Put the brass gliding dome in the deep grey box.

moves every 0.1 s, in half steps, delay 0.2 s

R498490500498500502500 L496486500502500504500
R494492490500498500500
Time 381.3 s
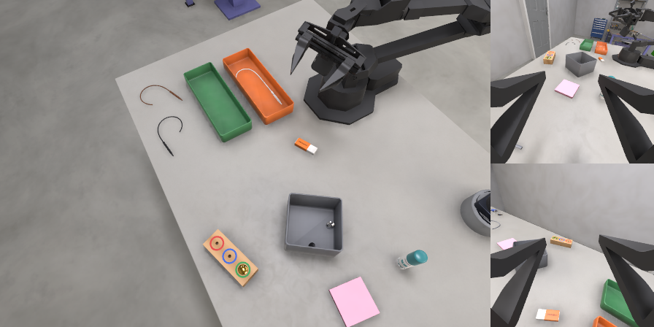C562 R524612352445516418417476550066 L577629234439521577579504562066

R485496475504494498497
R474506451508488494500
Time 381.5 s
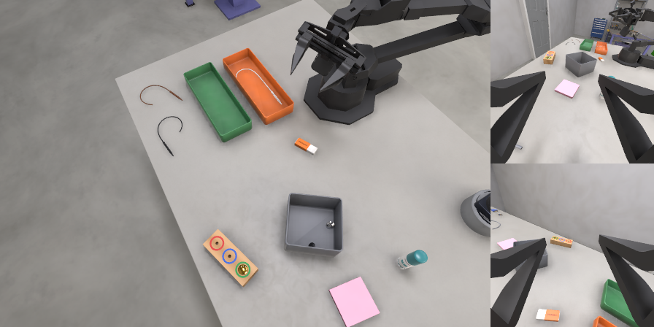C562 R524611352445516418417476550066 L577629234439521577579504562066

R461512428514484493496
R448520410518482491500
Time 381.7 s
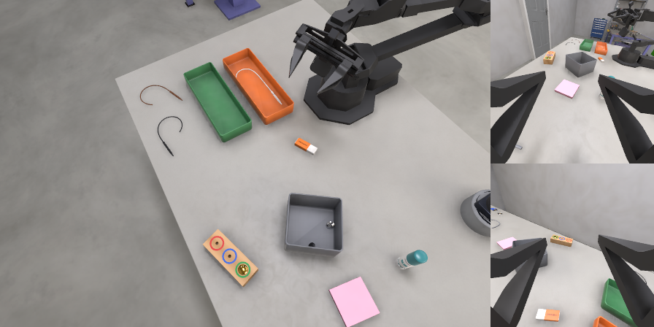C562 R523613351447518417416476549063 L577629234439521577579504561066

R440524398521480487497
R434528389521480485500
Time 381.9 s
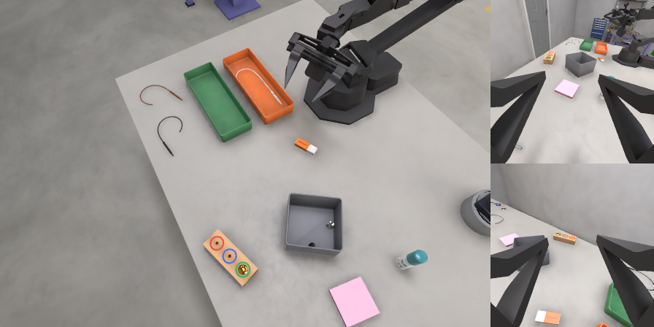C562 R520615345452524416413476543060 L577629234439521577579504561066

R433530385521478485500
R433530381521478487500
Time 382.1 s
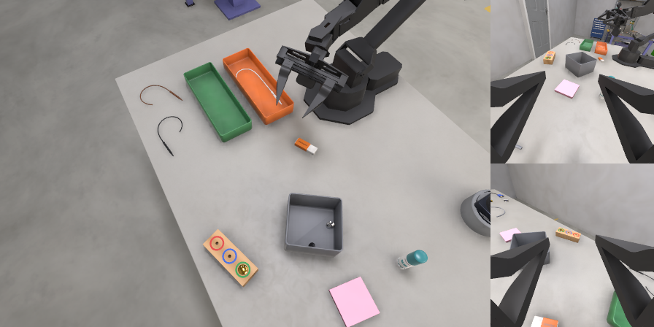C562 R516618337458531415410477536057 L577629234439521577579504561066

R433530379521476487495
R433528379522476489500
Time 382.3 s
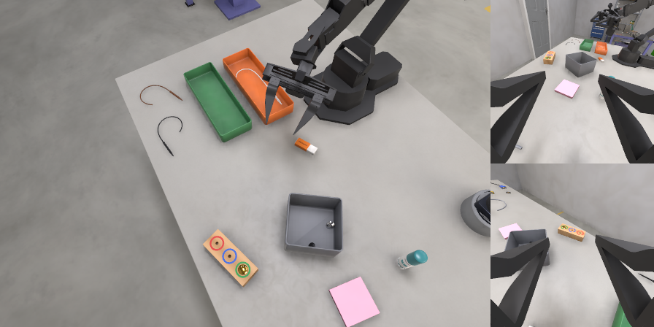C562 R511622328465539415407479529057 L577629234439521577579504561066

R433528379523476487497
R437526379524474489500
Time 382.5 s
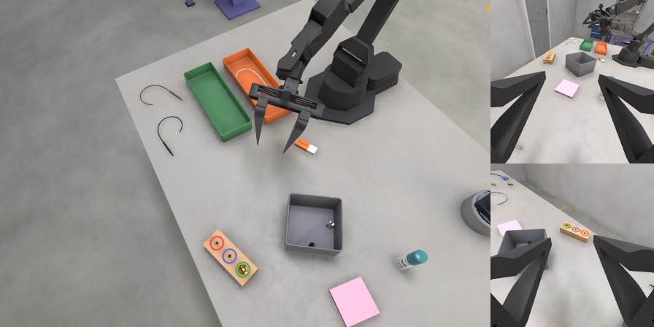C562 R506625319472546416404482522052 L577629234439521577579504561066

R441526386525472487497
R444530394524472489500
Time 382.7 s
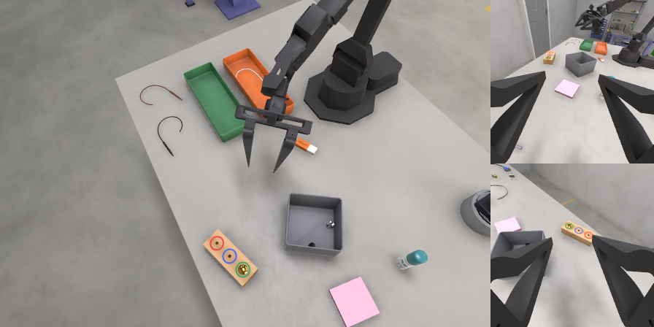C562 R501628310480553418402486515049 L577629234439521577579504561066

R450536402522474489496
R460542410520476491500
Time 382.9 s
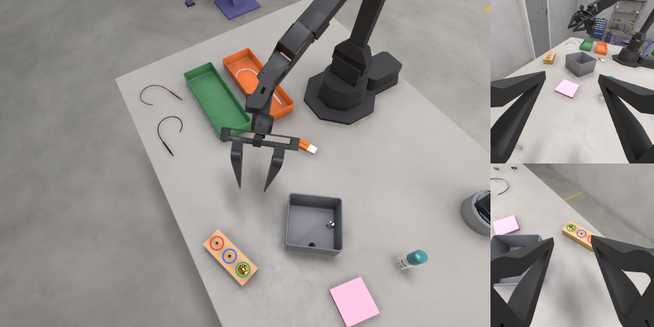C562 R496632302488560421401490507046 L577629234439521577579504561066

R469548415516480493500
R481548427512482494500
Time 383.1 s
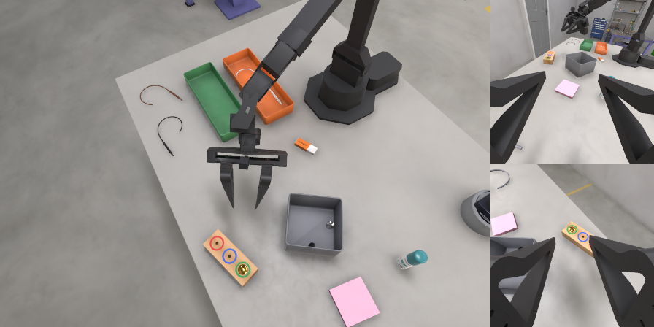C562 R492636294496565425400494500042 L577629234439521577579504561066

R490544440510484496500
R496530458506490498500
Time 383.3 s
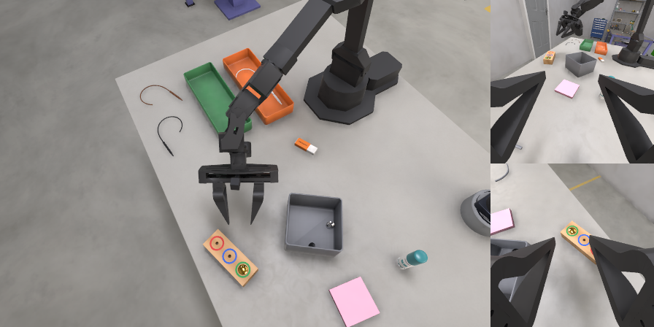C562 R490641288502570428400497495042 L577629234439521577579504561066

R497510472502494500497
hold
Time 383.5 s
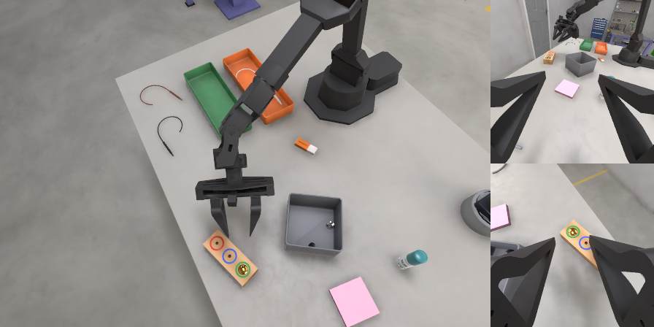C562 R490646284506572431400500490042 L577629234439521577579504561066

hold
hold
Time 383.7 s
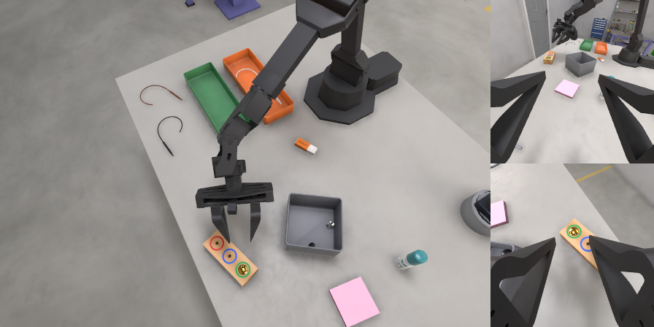C562 R490649283508573432401500489039 L577629234439521577579504561066

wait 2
R497498480498498502500
R495518468502498502500
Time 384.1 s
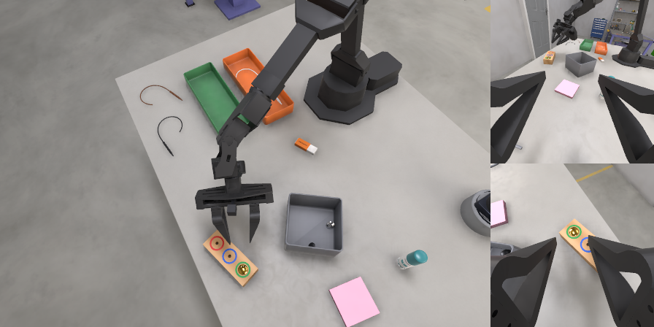C562 R490649283508573432401500488039 L577629234439521577579504561066

R496534458502496502500
R498538450502496504500
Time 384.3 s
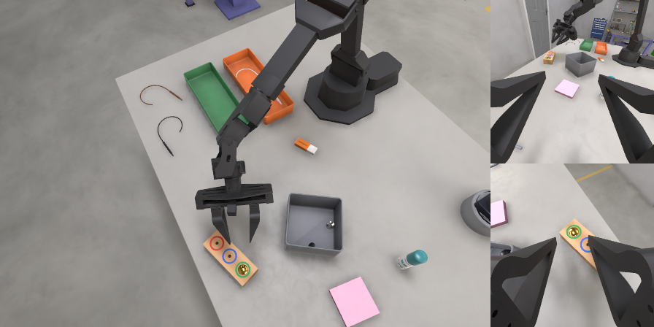C562 R490649283508573433401501488039 L577629234439521577579504561066

R498532450
R498524454
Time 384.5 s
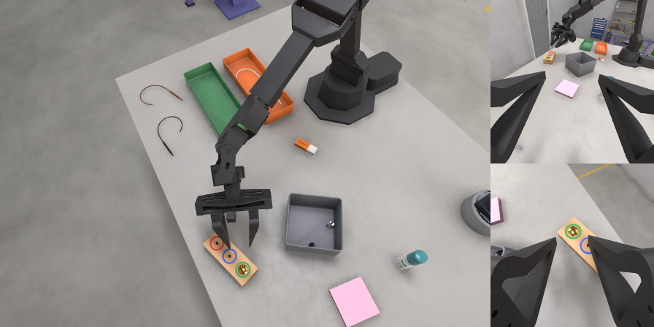C562 R490654280509575434401501488039 L577629234439521577579504561066

R498512460
R497502468
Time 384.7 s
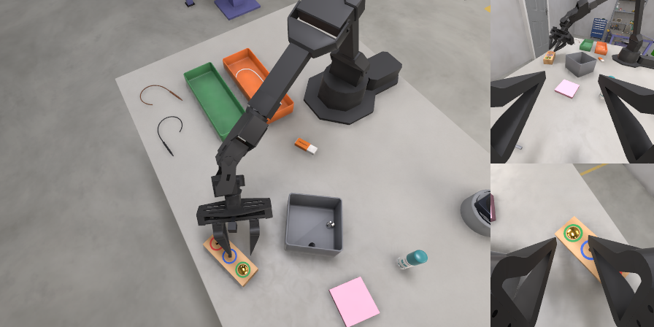C562 R490658277510576435401501487039 L577629234439521577579504561066

R497492476496500504492
hold
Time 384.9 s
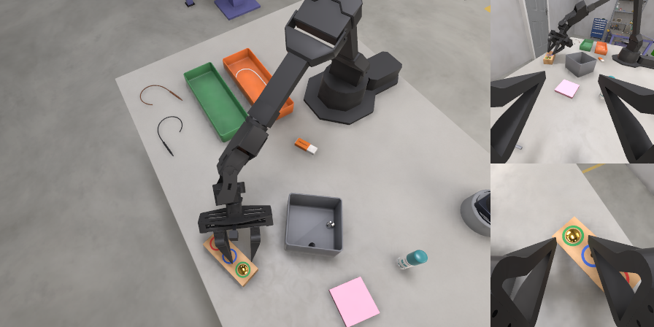C562 R490661275510576436401501486039 L577629234439521577579504561066

hold
hold
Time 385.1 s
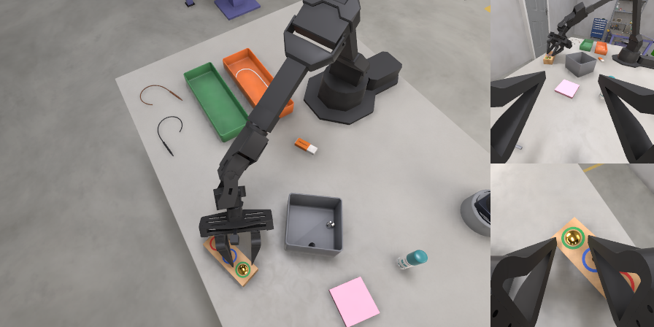C562 R490663274510576436401501486035 L577629234439521577579504561066

hold
hold
hold
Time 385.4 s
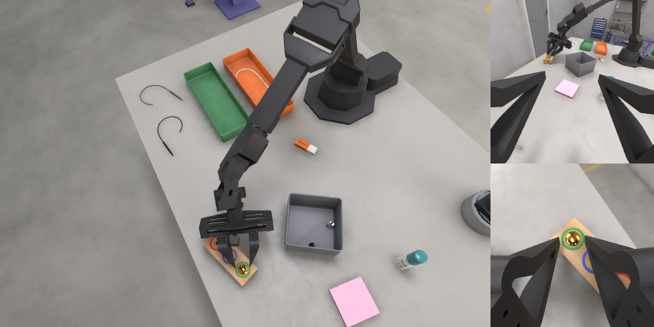C562 R490663273510576436401501486031 L577629234439521577579504561066

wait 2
R495482484
R495484480
R497484476
R499484476
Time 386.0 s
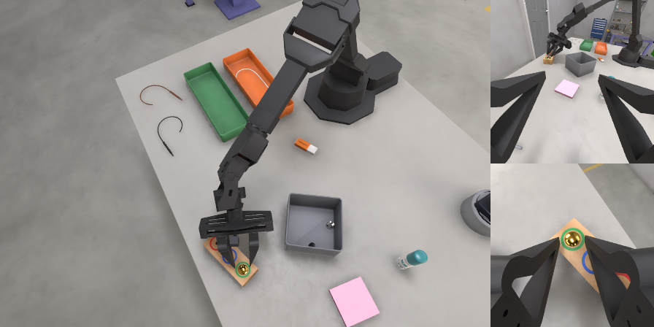C562 R490663273509576436401501486031 L577629234439521577579504561066

R499484478494498504500
R497482480
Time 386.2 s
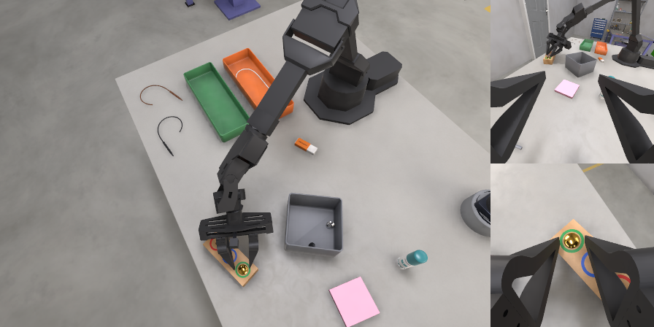C562 R490664272509576436401501486031 L577629234439521577579504561066

hold
hold
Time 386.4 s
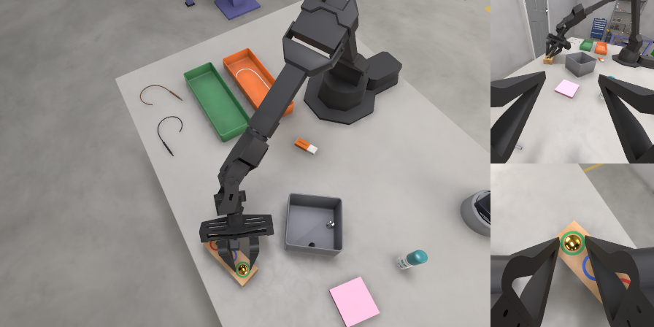C562 R490664271510576436401501486031 L577629234439521577579504561066

R497478486
hold
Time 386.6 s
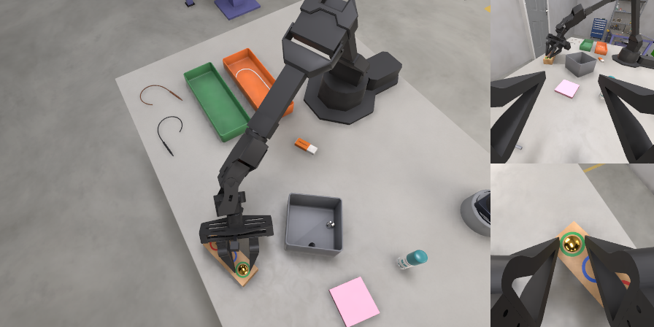C562 R490664271510576436401501486031 L577629234439521577579504561066

hold
R498482488496498502500
R498486488
R498488488498498502500
R498490490498500502497
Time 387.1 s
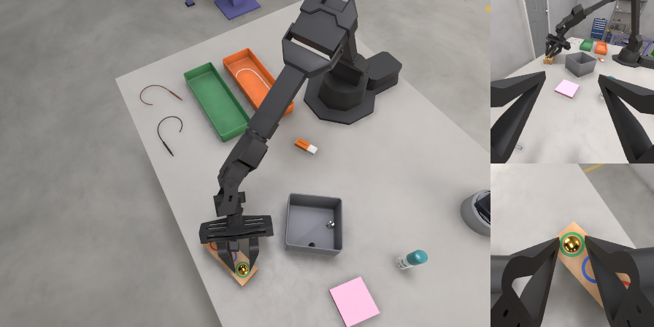C562 R490665271510576436401501486031 L577629234439521577579504561066

R498488490498500502496
hold
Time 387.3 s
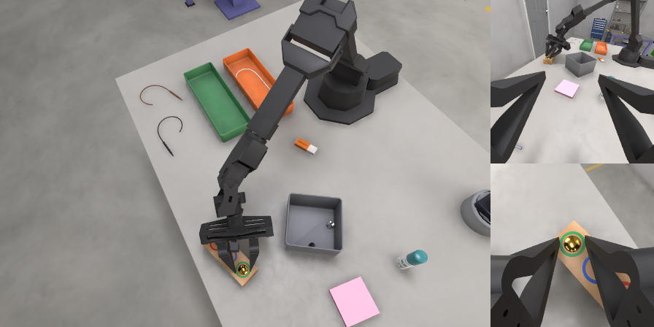C562 R490665271510576436401501485031 L577629234439521577579504561066

R500488490496500502497
hold
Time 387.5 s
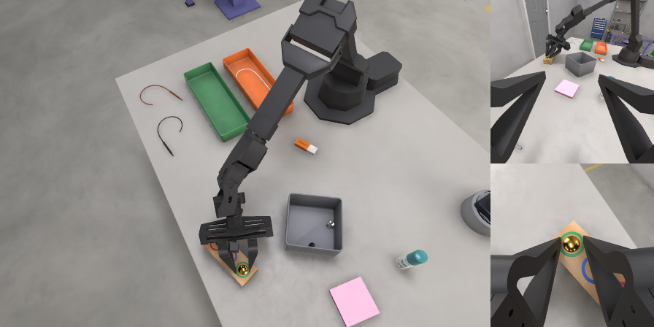C562 R490665271510576436401501486027 L577629234439521577579504561066

R500488490498498502497
R500488492498498502500
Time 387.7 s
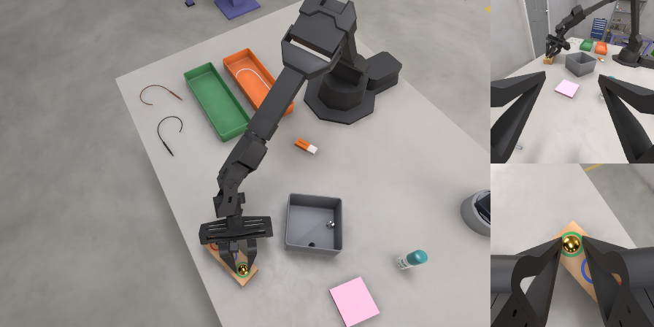C562 R490665271510576436401501486024 L577629234439521577579504561066

R500488492498498502497
hold
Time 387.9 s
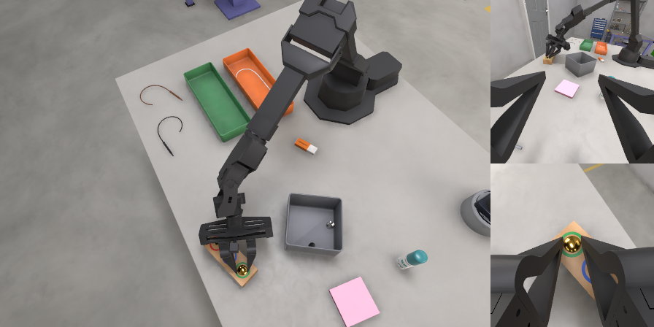C562 R490665271510576436401501486022 L577629234439521577579504561066

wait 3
R498468490494500504500
R498450488492500506500
R496438488490500508500
R497426486
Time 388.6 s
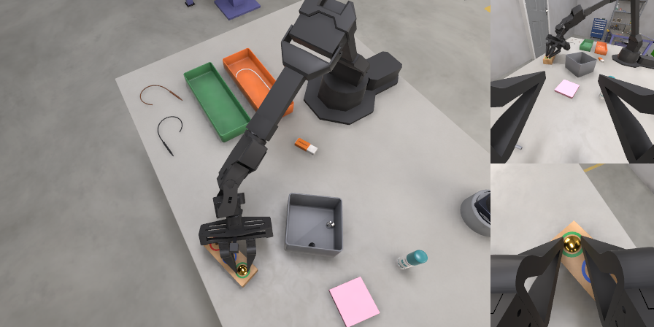C562 R490665271510576436401501485021 L577629234439521577579504561066

R498408488
R502394490496502506500
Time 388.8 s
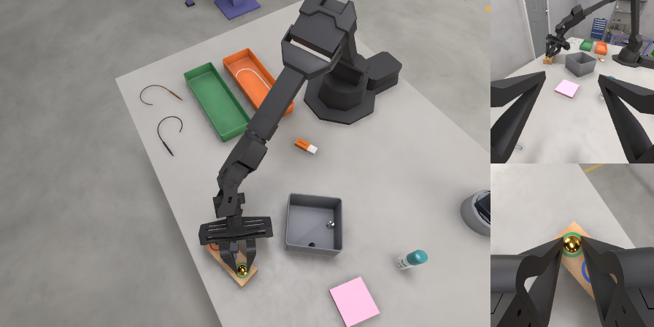C562 R490664270510576435401500485021 L577629234439521577579504561066

R512376494502504506500
R526362501506506506500
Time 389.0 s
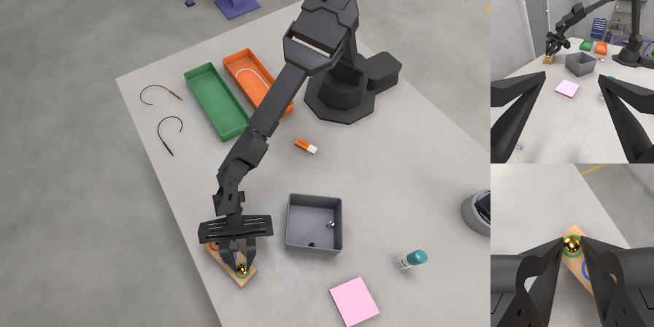C562 R490662271510576436401501486021 L577629234439521577579504561066

R549360514514508507500
R573368527518510507500
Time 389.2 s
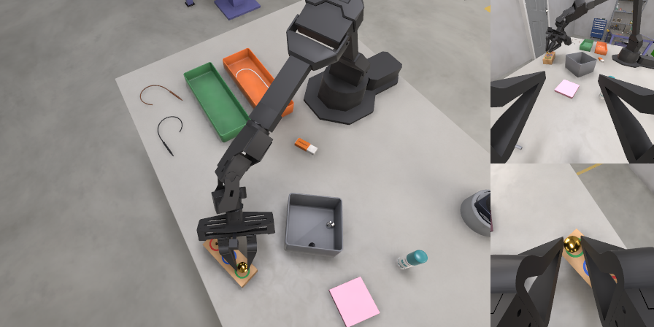C562 R491656271509578438401502488021 L577629234439521577579504561066

R594392540524512507500
R612422551528514505500
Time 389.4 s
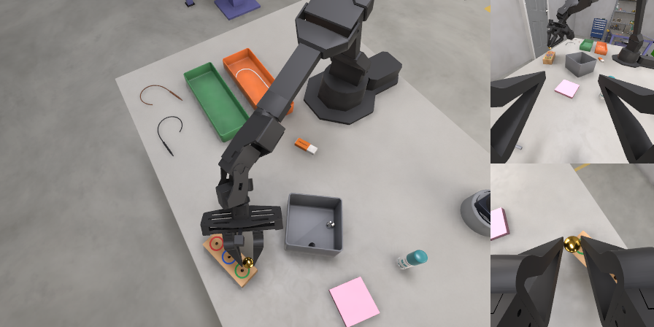C562 R495648273507581442400503492021 L577629234439521577579504561066

R620454559530514503500
R620472563530514503500
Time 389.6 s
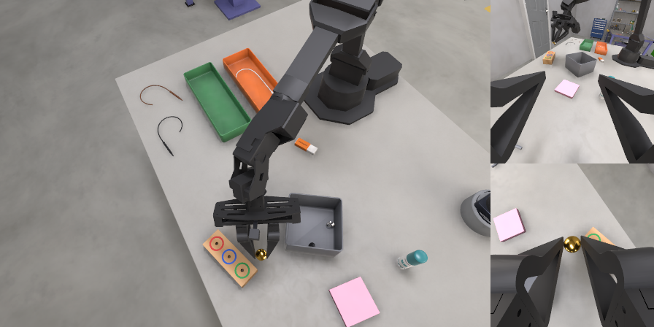C562 R502642276505586448400503497021 L577629234439521577579504561066

R610484560526512505500
R596490554520510505500
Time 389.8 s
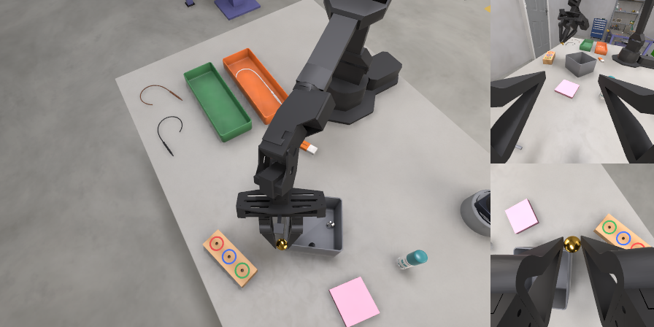C562 R512640281503590457400504502021 L577629234439521577579504561066

R580494543512508504500
R561496534508506504500
